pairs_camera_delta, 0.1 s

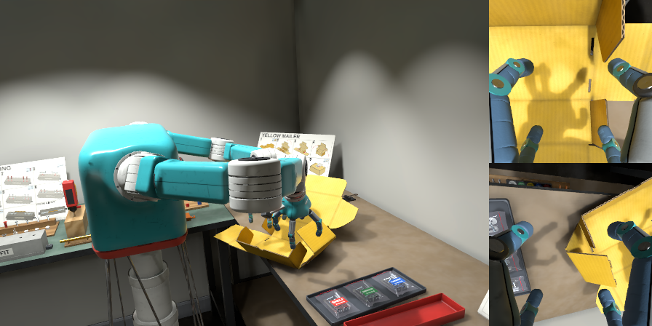R 148 187 1071, 14 82 56, 32 -57 75, 100, tips 0 -57 123, 56 0 123, 0 57 123, -57 0 123. L 79 192 1332, 8 96 25, -100 9 -4, 100, tips 0 57 123, 56 0 123, 0 -56 124, -56 0 124. Base. Camera 1461, -8 -96 -26

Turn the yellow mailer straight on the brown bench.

R: position x=+0 y=+0 z=+0 grip=+1 thumb thumb_x=+0 thumb_y=+1 thumb_z=-1 index index_x=+1 index_y=+0 index_z=+0 middle middle_x=+0 middle_y=+0 middle_z=+0 ring ring_x=+0 ring_y=+0 ring_z=+0 | L: position x=+9 y=+12 z=+5 grip=+1 thumb thumb_x=+0 thumb_y=-1 thumb_z=+0 index index_x=+0 index_y=+0 index_z=+0 middle middle_x=+0 middle_y=+0 middle_z=+0 ring ring_x=+0 ring_y=+0 ring_z=+0 | base forward=+0 left=+0 turn_left=+0.0
